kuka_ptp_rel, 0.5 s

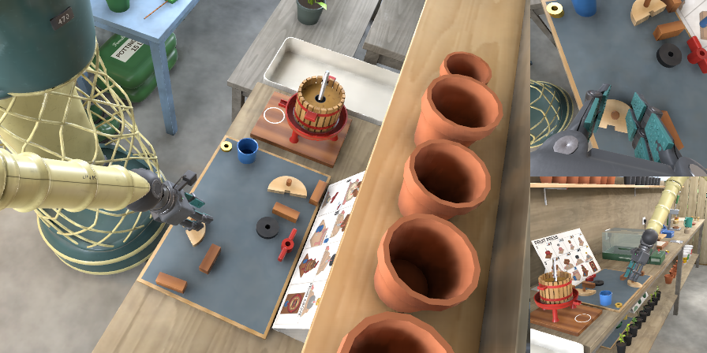R joints 118 32 25 122 -136 -12 -122, 633 -121 61, 24 42 -88, 87 -50 0, 38. Torso joints 776. Base. Camera 962 -488 1010, -22 49 -84, 86 51 8

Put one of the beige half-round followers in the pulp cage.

PTP_REL {A1 -1.10, A2 0.31, A3 0.39, A4 -0.52, A5 -0.61, A6 -0.23, A7 -0.05}
